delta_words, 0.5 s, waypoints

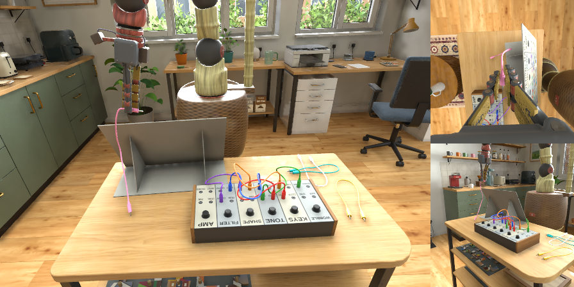R -253 226 663, -21 98 0, -3 -1 100, 10. Base. Camera 576, -2 48 88, 100 4 0

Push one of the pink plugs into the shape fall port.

R right 185 down 32 near 32 tipleft 20 close 4 B500500500
